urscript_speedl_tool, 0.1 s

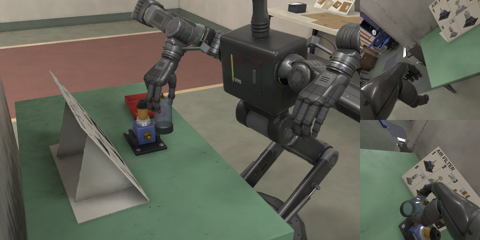R -50 465 1013, 0 100 0, -60 0 -80, 48, tips 15 17 124, 24 80 125, 6 80 125, -10 42 56, -22 42 51. L 298 410 767, 0 100 0, 82 0 57, 52, tips 15 -13 124, 21 -80 125, 4 -80 125, -12 -81 122, -28 -83 109. Base. Camera 652, 0 45 89, 100 0 0

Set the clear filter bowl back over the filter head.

speedl(in_tool([-0.149, -0.070, -0.149, -0.01, -0.03, -0.84]), a=5) # right
rq_move(168) # right
set_thumb([0.000, 0.000, 0.000]) # right
set_index([0.000, 0.000, 0.000]) # right
set_middle([0.000, 0.000, 0.000]) # right
set_ring([0.000, 0.000, 0.000]) # right
set_little([0.000, 0.000, 0.000]) # right
speedl(in_tool([0.000, 0.000, 0.000, 0.00, 0.00, 0.00]), a=5) # left
rq_move(116) # left
set_thumb([0.000, 0.000, 0.000]) # left
set_index([0.000, 0.000, 0.000]) # left
set_middle([0.000, 0.000, 0.000]) # left
set_ring([0.000, 0.000, 0.000]) # left
set_little([0.000, 0.000, 0.000]) # left
set_base([0.000, 0.000, 0.00])
